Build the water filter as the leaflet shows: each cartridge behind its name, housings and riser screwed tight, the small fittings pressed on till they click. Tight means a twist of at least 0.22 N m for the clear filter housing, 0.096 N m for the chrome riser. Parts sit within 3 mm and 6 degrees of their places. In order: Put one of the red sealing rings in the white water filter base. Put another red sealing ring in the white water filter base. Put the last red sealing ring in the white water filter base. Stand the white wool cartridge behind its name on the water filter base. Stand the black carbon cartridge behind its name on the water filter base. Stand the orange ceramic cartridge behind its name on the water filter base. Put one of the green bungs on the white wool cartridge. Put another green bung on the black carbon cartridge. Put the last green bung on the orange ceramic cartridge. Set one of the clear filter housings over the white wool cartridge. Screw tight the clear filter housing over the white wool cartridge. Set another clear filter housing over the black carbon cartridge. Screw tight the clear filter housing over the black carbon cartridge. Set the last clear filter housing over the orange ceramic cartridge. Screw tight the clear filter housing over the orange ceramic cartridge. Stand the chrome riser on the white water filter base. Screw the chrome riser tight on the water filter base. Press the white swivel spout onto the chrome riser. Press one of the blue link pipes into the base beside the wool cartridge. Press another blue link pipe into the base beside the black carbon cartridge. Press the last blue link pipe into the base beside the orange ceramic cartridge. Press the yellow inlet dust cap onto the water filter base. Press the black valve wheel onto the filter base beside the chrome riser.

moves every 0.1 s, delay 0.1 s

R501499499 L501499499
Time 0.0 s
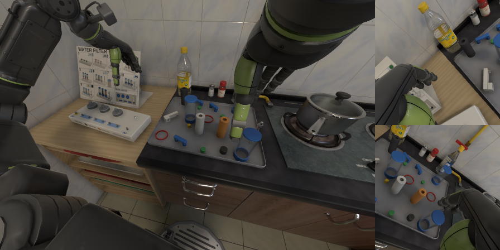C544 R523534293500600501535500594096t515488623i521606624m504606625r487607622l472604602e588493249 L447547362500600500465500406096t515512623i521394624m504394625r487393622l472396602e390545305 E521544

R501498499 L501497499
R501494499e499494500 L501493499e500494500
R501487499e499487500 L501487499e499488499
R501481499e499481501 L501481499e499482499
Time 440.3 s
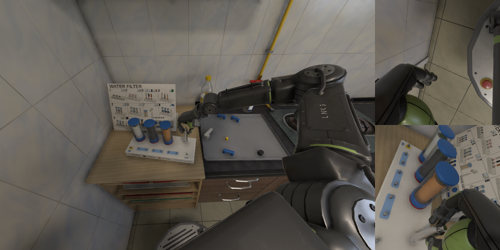C545 R498620358500600499411500546015t515532624i524561625m506562625r490540566l478539559e585543325 L438740204553561441570429489096t515512623i521394624m504394625r487393622l472396602e406622221 E475545

R499500498500514500500t500502500i500495500e502510501
R499500497500520500500t500499500i500495500e502515501
R499499498500529500500i500494500e498518503
R498499499501538500500i500494500
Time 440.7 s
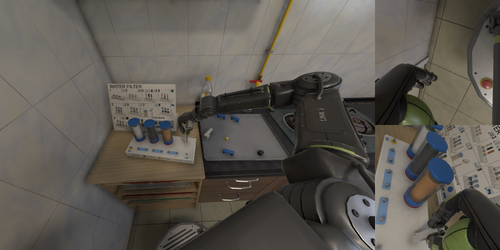C545 R498621358500600499422501563012t515533624i524556626m506564626r490540566l478539559e586547325 L438740204553561441570429489096t515512623i521394624m504394625r487393622l472396602e406622221 E475545

R498499499501547500500t501508498i499497498m500495498r500500499
R497498500501551500500t501516496i498495497m499492497r500500497l501500498
R498498500501553499500t502520493i498494496m499489495e455503518
R499498500501553499500t501516494m499488495r500500497l501501497
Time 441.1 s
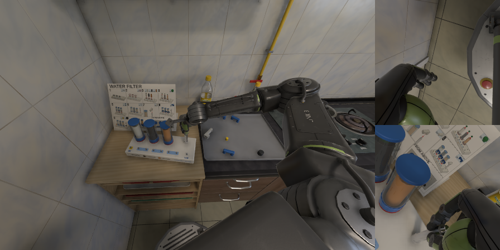C545 R497621358499600499485501599004t516538623i523549624m506564626r490540564l479539558e572552332 L438740204553561441570429489096t515512623i521394624m504394625r487393622l472396602e406621221 E475545

R500498500501553499500m500487495r500500497e449499512
R500498500501554499500r500500497l500500498
R501498500501554499500r500500497l500500498e455506505
R501498499500551500500m499486494l500500498e460498502
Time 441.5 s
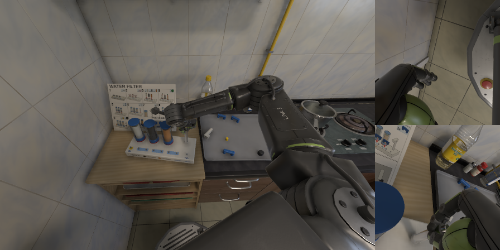C545 R497621359500600500560500580003t516539623i523549623m507565626r490540561l479540555e553554335 L439740204553561441570429489096t515512623i521394624m504394625r487393622l472396602e407622221 E475545

R501497498500543500500t500514495r500501497l500501498e465486500
R501497498500532500500e474482498
R501497497500518500500m498485494r500501498l500501498
hold
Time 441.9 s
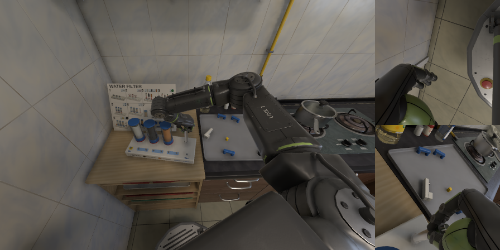C545 R497621359500600500594500535003t516539623i523549623m507565626r490541558l478541553e542548335 L439740204553561441570429489096t515512623i521394624m504394625r487393622l472396602e406621220 E475545

hold
R500497497499500500500i498495498r500501499l500500499
hold
hold
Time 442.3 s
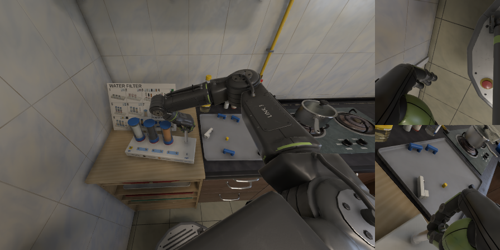C545 R497621359501600500595499533003t517539623i523549624m506565626r490542556l478542551e542548335 L439740204553561441570429489096t515512623i521394624m504394625r487393622l472396602e406621220 E475545

R500498498500500500500t499514495r499501499
hold
hold
hold
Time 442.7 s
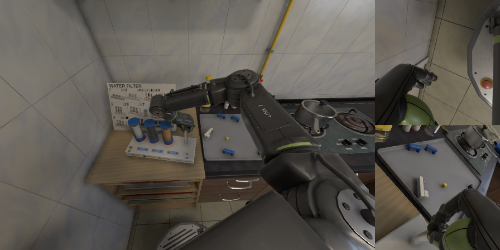C545 R497621359501600501595499532003t516539623i522549624m506564626r490543556l478542551e542548335 L439740204553561441570429489096t515512623i521394624m504394625r487393622l472396602e406621221 E475545

Rt499512495i499495498m500487494
R500498497t500505498i500498499m500494498
R500499496499499501500t500499500i500501500m500501500
Rt500497500i500503500m499503500
Rt499495500i500505500m499504499
Rt499488501i502516501m500508499r500499504l501499503
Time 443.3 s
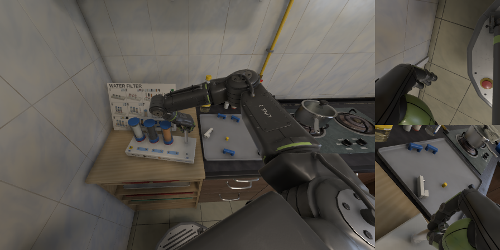C545 R497621359500600500594500533010t516536623i523552624m506569626r490543556l478542551e542548335 L439740204553561441570429489096t515512623i521394624m504394625r487393622l472396602e406621221 E475545

Ri501519501m500507499r500499503l500499503
Ri500519501m500502500r500498506l501498506
Ri499507501m500495500r500499504 L501499500
Ri500499501l500500503
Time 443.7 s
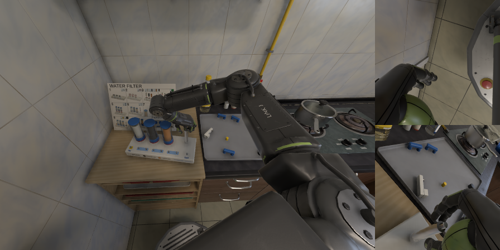C545 R497621359500600500594500533032t515526624i524573625m506572626r490540562l478539557e542548335 L439740204553561441570429489096t515512623i521394624m504394625r487393622l472396602e406621221 E475545

Ri500496501r500500502l500500502
R500499499499496500500i500497500r500500502
R500498499499489501500r500500502
R501498499500478501500r500500502l501500501
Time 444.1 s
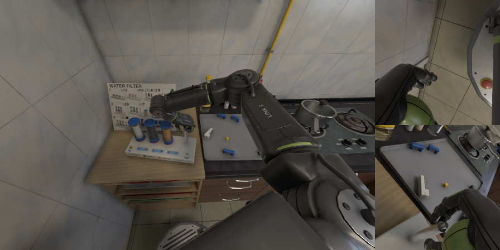C545 R497621359500600499592501540029t515526625i524569626m506569626r490541564l478539559e543548335 L439740204553561441570429489096t515512623i521394624m504394625r487393622l472396602e406621221 E475545

R502499499500467500500
R501500498500456500500m500499500e526489499
R501500498500449500500
R502499498499447500500
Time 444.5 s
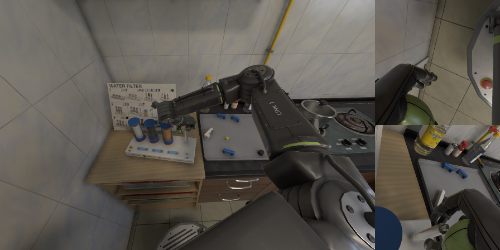C545 R497621359500600499560501580028t515526625i524569626m506569626r490541566l479539559e550545335 L439740204553561441570429489096t515512623i521394624m504394625r487393622l472396602e406621221 E475545

R502499497499447500500e546493492
R502500497499446501500
R502500498499447501500e548497486
R503499499500454501500
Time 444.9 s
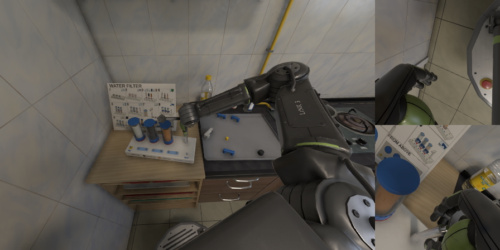C545 R497620358500600499476501597028t515526625i524569626m506568626r490541566l479539559e573542330 L439739204553561441570429489096t515512623i521394624m504394625r487393622l472396602e406621221 E475545

R502499499500464501500e531508489
R501499499500479501500
hold
hold
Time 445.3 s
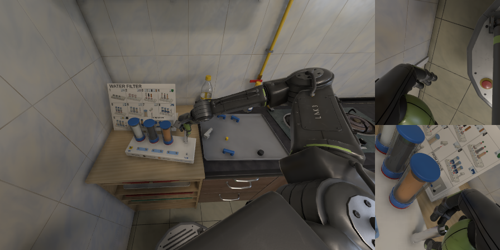C545 R497621358500600500444500583028t515526625i524569626m506568626r490541566l479539559e581544327 L438740204553561441570429489096t515512623i521394624m504394625r487393622l472396602e406621221 E475545

hold
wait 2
R500498499
hold
R500498499
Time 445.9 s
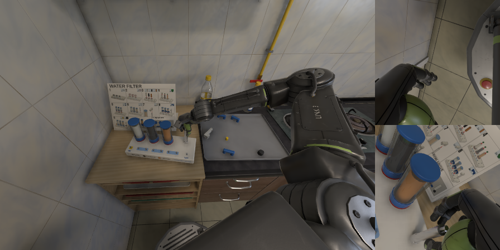C545 R497620358499600499444500583028t515526625i524569626m506568626r490541566l479539559e582544327 L439740204553561441570429489096t515512623i521394624m504394625r487393622l472396602e406621221 E475545

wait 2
R501498500t500505500i500494500m500494500
R502498500
Rt499505500i500494500m500494500
R500499499500501500500t499505500i500494500m500494500
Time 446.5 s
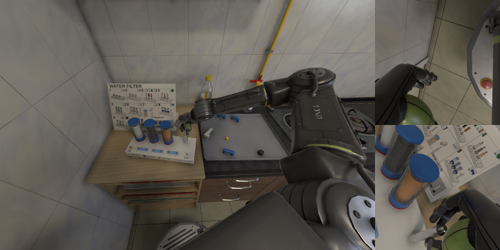C545 R498620358499600499444500583019t516530625i524563626m506563626r490541566l479539559e582544327 L439740204553561441570429489096t515512623i521394624m504394625r487393622l472396602e406621221 E475545

R500499499500502500500t500505500i500494500m500499500
R500499499500502500500t500505500i500494500
R500499499500502500500t500500499i500494500
R500499499500504500500t501506498i499497499m500495498
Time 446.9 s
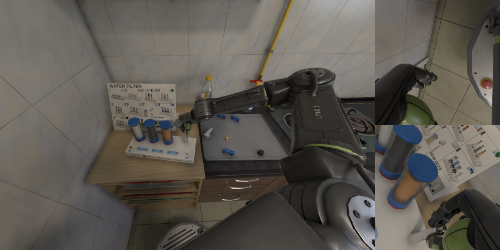C545 R498620358499600499446500584012t515533625i524557626m506562626r490541566l479539559e582544327 L439740204553561441570429489096t515512623i521394624m504394625r487393622l472396602e406621221 E475545

R500499499500506500500t502516495i498493497m500490496r500500498l500500498
R500499499500508500500t502521493i498492496m500489495r500500497
R500499499500512500500r500500497l501500497
R500498499501516500500i498492497r500500497
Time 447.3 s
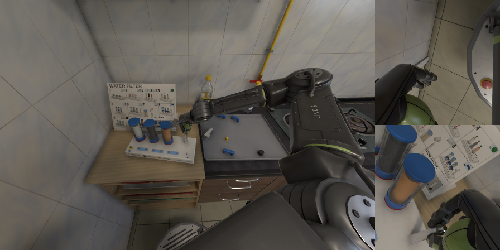C545 R498620358499600499455501589009t515535624i524556625m506561626r490540563l479539558e580545328 L439740204553561441570429489096t515512623i521394624m504394625r487393622l472396602e406621221 E475545

R499498500501519500500t503520493i498492497m499489495r500500497l501501498
R499498500500520499500m499488495r500500497l500500498
R499498500500519499500t503521492i498491496r500501497l500500498e481497507
R499498500500519500500t503522491m500487494l500500498
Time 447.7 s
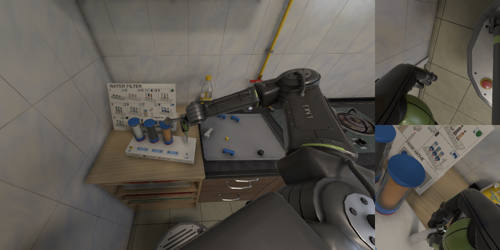C545 R498620358500600499482501598008t515535624i523555625m506561626r490540560l479540555e573545331 L438740204553561441570429489096t515512623i521394624m504394625r487393622l472396602e406621221 E475545

R499498500501519500500t503523491i498491496r500501497l500501498
R499498500501519500500t503525490i498490496m499486494l500501498
R499498500500516500500t504527489i498489496m499485493r500501498
R499498499500511500500l500501499e488497502
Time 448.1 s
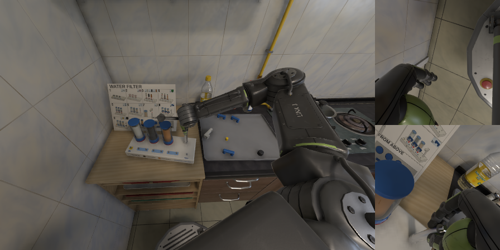C545 R497621358499600499510501600008t514535624i523554625m505561626r490542557l478541552e566546333 L439740204553561441570429489096t515512623i521394624m504394625r487393622l472396602e407622221 E475545

R500498499500506500500i498491496r500501499l500501499
hold
hold
hold
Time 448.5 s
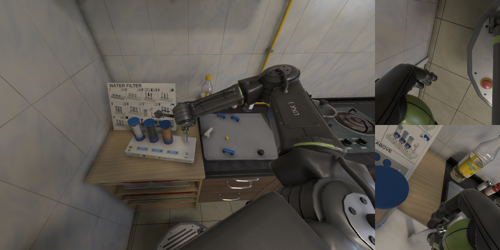C545 R497620358499600499517501598007t514536624i524554625m506561626r490542556l478542551e565544333 L439739204553561441570429489096t515512623i521394624m504394625r487393622l472396602e405621221 E475545

R500498499500503500500
R499498500500507500500
R499498500500511500500
R499498500500514500500
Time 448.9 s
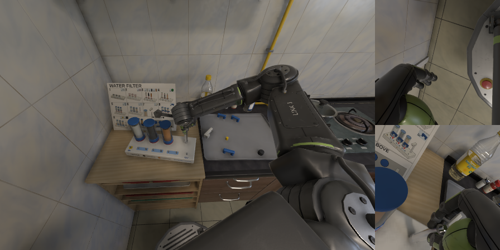C545 R497620359499600499524501597007t514536624i524554624m506561626r490542556l478542551e562545334 L438739204553561441570429489096t515512623i521394624m504394625r487393622l472396602e405621221 E475545

R499498500501515500500
R499497500501515500500
R499497500500512500500
R499497499500509500500
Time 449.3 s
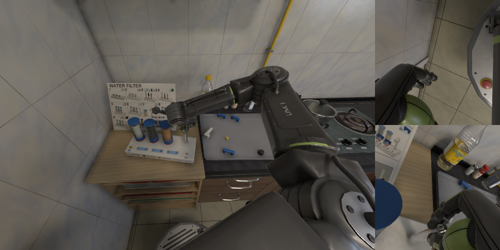C545 R497620359500600499544501590007t514536624i524554624m506561626r490542556l478542551e557546335 L439739204553561441570429489096t515512623i521394624m504394625r487393622l472396602e405621221 E475545

R500497499500505500500
hold
hold
R499497499501503500500
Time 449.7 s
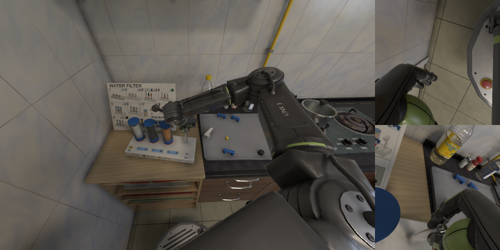C545 R498620359500600499550501587007t514536624i524554624m506561626r490542556l478542551e557546335 L439739204553561441570429489096t515512623i521394624m504394625r487393622l472396602e405621221 E475545

R499497500501507500500t505526489m499483492
R499497500500511500500e490499501
R499497500500514500500
R500497500500515500500
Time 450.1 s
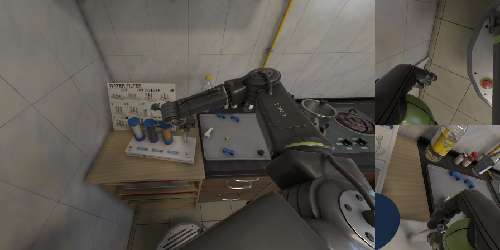C545 R497620359500600499558501582006t515536624i524553624m505561626r490542556l478542551e554547335 L438739204553561441570430489096t515512623i521394624m504394625r487393622l472396602e406621221 E475545

R500497500500515501500
R500497499500513501500
R500497499501510500500
hold
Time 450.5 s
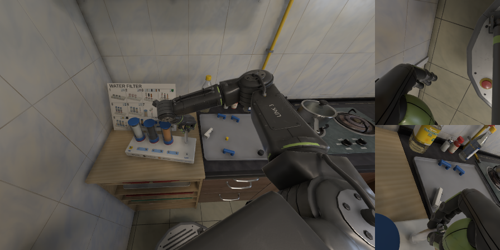C545 R498620359499600499573501568006t515537624i524553624m505562626r490542556l478542551e550549335 L439740204553561441570429489096t515512623i521394624m504394625r487393622l472396602e406621221 E475545

R499497499500502500500
hold
hold
R500499499
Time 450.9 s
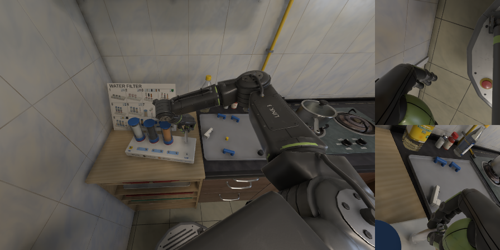C545 R497620359500600499577501564006t515537624i524553624m505562626r490542556l478542551e549549335 L439740204553561441570429489096t515512623i521394624m504394625r487393622l472396602e406621221 E475545

hold
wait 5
Rt504525489i498493497m500482491
Rt504524489m500483491
R500498499500497500500t502512496i499497499m501492496
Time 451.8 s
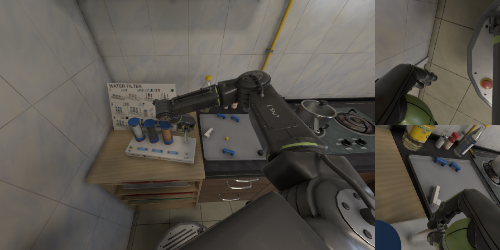C545 R497620359500600499577501564006t515537624i524553624m505561626r490542556l478542551e549549336 L439740204553561441570429489096t515512623i521394624m504394625r487393622l472396602e406621221 E475545

R500497499501492500500t500499500i500501500m501500500
R500497499501483500500t500497500i500502500m500502500
R500498499500473500500t500496500i500504500m499504500
R501499498499464500500t500493500i500509500m500505499r500499502l500499502
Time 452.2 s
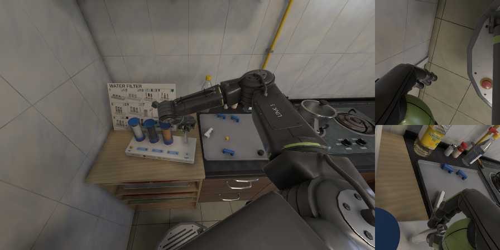C545 R497620359500600500559500581012t515534624i524556624m505565626r490542556l478542551e554548335 L439740204553561441570429489096t515512623i521394624m504394625r487393622l472396602e406621221 E475545

R502499498499458500500m501504499r500499503l500499503e534492495
R502500498500455500500m501499499r500498507l501497504
R502500498500454500500t500499500i500503501l501499505
R503501497499454500500e542498487
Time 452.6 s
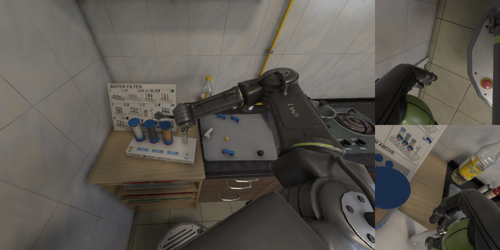C545 R497621359500600500497500600022t515528624i524564625m506566625r490540562l479539556e570546332 L439740204553561441570429489096t515512623i521394624m504394625r487393622l472396602e407622221 E475545

R503499498499454501500m501499500r500500503l500501503
R503499498499454501500l500500502e534497485
R503499499499455500500r500500502
R502499500500460500500
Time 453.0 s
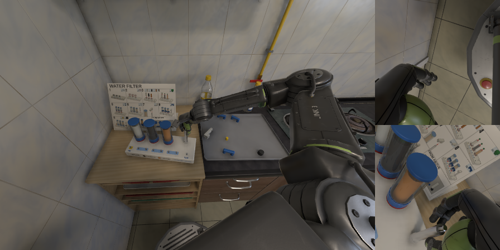C545 R498620358501600499435501576023t515528624i524565625m507566625r490540565l478539559e583544326 L438739205553561441570429489096t515512623i521394624m504394625r487393622l472396602e406621221 E475545

R501499500500468501500
R501499500500479501500e507504497
R500498500500490501500
hold
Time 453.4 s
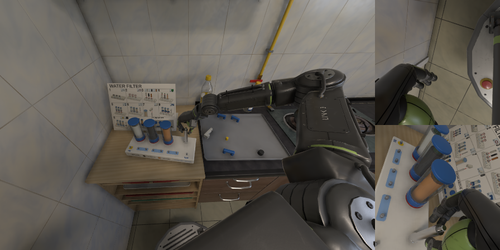C545 R498620358500600500413500550023t515528624i524565625m507566625r490540566l478539559e586544325 L438740204553561441570429489096t515512623i521394624m504394625r487393622l472396602e406621221 E475545

hold
hold
R500499499500502500500t500504500i500495500m500495500
R499499499500503500500
R499499498500506500500t500504500i499494500m500495500
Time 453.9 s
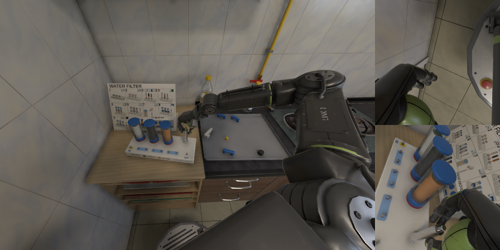C545 R498620358500600500414500551018t515530624i524563626m507563625r490540566l478539559e586545325 L439740204553561441570429489096t515512623i521394624m504394625r487393622l472396602e406621221 E475545

R500499498500509500500t500504500i499494500m500495500
R500500498500515500500t500502500i500494500m499500500
R499500498500521499500t500499500i500494500
R499500498500531499500t501506498i499497498m500495498e487503507
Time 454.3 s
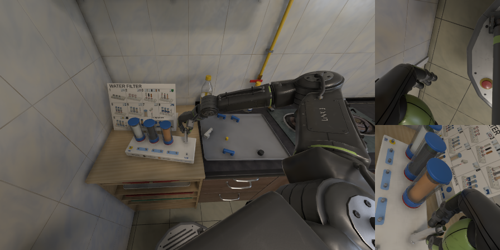C545 R498620358500600500425500566012t515532625i524557626m506562626r490540566l478539559e585546325 L439740204553561441570429489096t515512623i521394624m504394625r487393622l472396602e406621221 E475545

R499499499501540500500t501516495i498493496m500490496r500500498l501500498
R498499500501544500500t502524491i497490495m499485494r500500497
R499498500501545500500t502525490i498489496m499484493l501500497e465501514
R499498500501545500500t503524490i498491496r500500497
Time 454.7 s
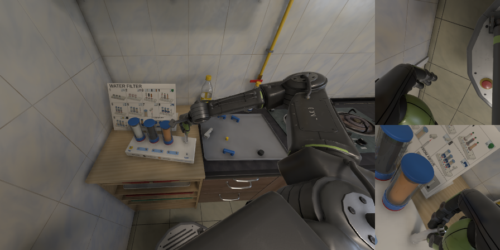C545 R497620358500600500473500596007t515535624i523553624m506561626r490540563l479539557e575547331 L439740204553561441570429489096t515512623i521394624m504394625r487393622l472396602e406621221 E475545

R499498500501544500500m500483492r500500497l500500498e459501512
R499498500501544500500m499483492r500500497l500500498
R499497500500545500500r500500497l500501498
R499497499500545500500e463507505
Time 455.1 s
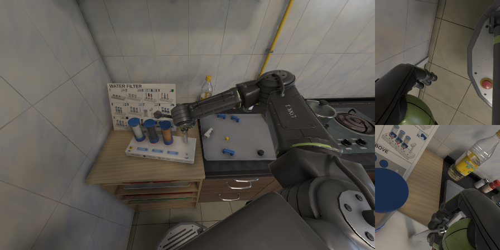C545 R497621359499600500530500596006t515536624i523552624m507561626r491540560l479540555e562549334 L439740204553561441570429489096t515512623i521394624m504394625r487393622l472396602e406621221 E475545

R499497499500543500500i499492497r500501498l500501498
R499497499500536500500
R499497498500527500500e480500500
R499497498500515501500i498494498m499481491r499501499l500501499
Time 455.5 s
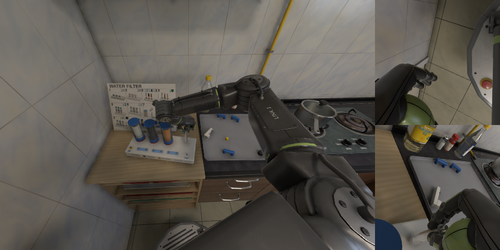C545 R498621359500600500579500561005t515537623i523552624m506562626r491541558l479541552e549553335 L439740204553561441570429489096t515512623i521394624m504394625r487393622l472396602e406621221 E475545

hold
hold
R500499498500500500500t502521491i499494497m499480490r500501499l500500499
hold
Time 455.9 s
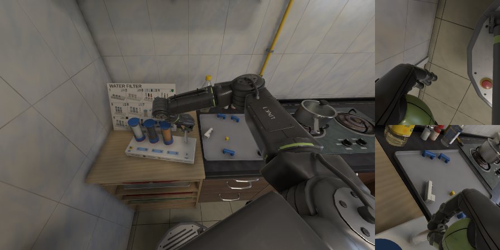C545 R497621359500600501587500550005t516537623i523552624m506563626r490541557l478542551e546552335 L439740204553561441570429489096t515512623i521394624m504394625r487393622l472396602e406621221 E475545

hold
hold
R499498498499494501500t501519493i499496499m498482492r500501500
R499497498498487501500t500508497i499498499m499492497
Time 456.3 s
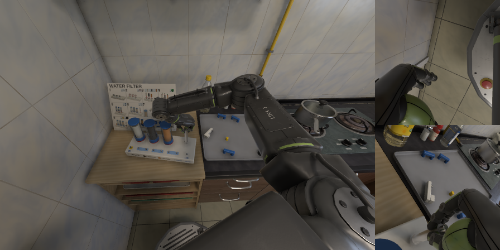C545 R498621359501600501587499550005t516537623i524551624m507562626r490542556l478542551e547552335 L439740204553561441570429489096t515512623i521394624m504394625r487393622l472396602e406621221 E475545

R499497497498476500500t500499500i500501500m500501500r500499500
R499498497499465500500t499497500i500502500m501503500r500499500
R499498497499456501500t499495500i500504500m501504500e531488497
R501499498499451501500t499492501i501510500m500504499r500500503l500499503
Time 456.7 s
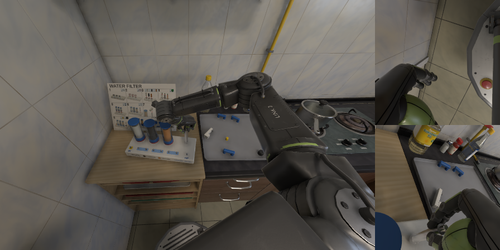C545 R497620359501600500567500575009t517536623i524554624m507565627r490542556l478542551e552550335 L439740204553561441570429489096t515512623i521394624m504394625r487393622l472396602e406621221 E475545

R502500498499449500500t499495501i500510501m499502499r500499503
R502500498499449500500m499499499r500499507l501498506e545496490
R502500498499449501500t500499500m499497499l500499504
R502499498499449501500i500501500l500500503
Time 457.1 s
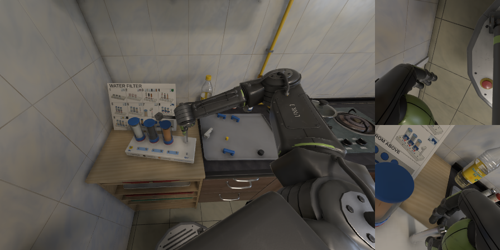C545 R497621358501600499490501599022t515529624i524564625m507567626r490541562l478540556e574547331 L439740205553561441570429489096t515512623i521394624m504394625r487393622l472396602e407621221 E475545

R502500498499453501500r500500502l500500502e535497485
R502499499499457501500r500500502e523489488
R502498499500462501500
R501497501500467501500l501500501e510502495
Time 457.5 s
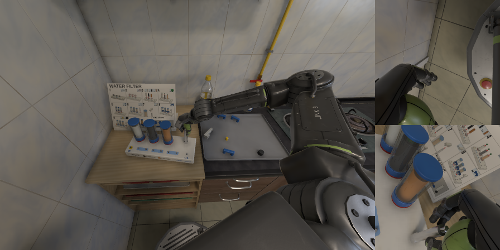C545 R497621357501600499435502576022t515529624i524565625m506566625r490541565l478539558e583544327 L439740204553561441570429489096t515512623i521394624m504394625r487393622l472396602e406621221 E475545

R501498501500477501500
R500499500500490501500
hold
hold
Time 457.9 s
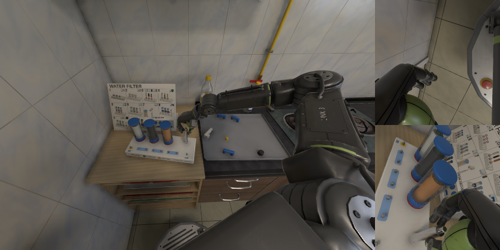C545 R498620358500600500413500550022t515529624i524565625m506566625r490541566l479539559e586545325 L438740204553561441570429489096t515512623i521394624m504394625r487393622l472396602e406621221 E475545

hold
R501499499500501500500t500504500i500496500m500495500
R502499499500503500500
R501499499500506500500t500504500i500495500m500495500
R500499498500509500500t500504500i500495500
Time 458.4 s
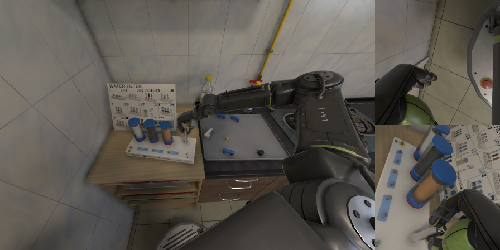C545 R498620358500600499415500552015t515532624i524561625m506562626r490541566l479539559e586545325 L439740204553561441570429489096t515512623i521394624m504394625r487393622l472396602e406621221 E475545

R500499498500515500500t500501500i500495500m500500499
R499499498500522500500t500499500i500495500m500500499
R499499499500531500500i500495500
R499499499501539500500t501510497i499496498m500494498
